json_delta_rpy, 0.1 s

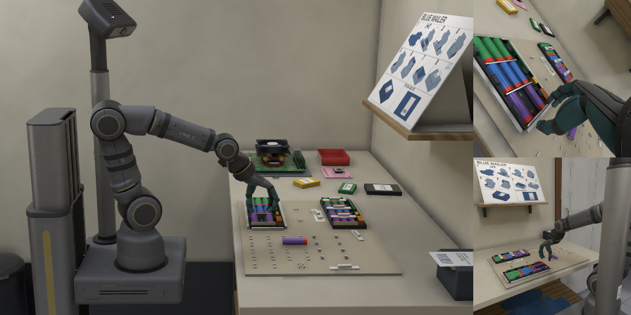R 392 45 70, 0 -1 -100, 98 21 0, 38, tips 13 14 104, 20 65 106, 5 64 105. Base. Camera 264 -1561 668, 3 96 -27, 100 -3 1

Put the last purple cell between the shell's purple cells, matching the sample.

{"arm": {"position": {"x": 7.7, "y": -9.3, "z": -0.4}, "rotation": {"roll": 0.0, "pitch": -0.2, "yaw": 6.2}}}
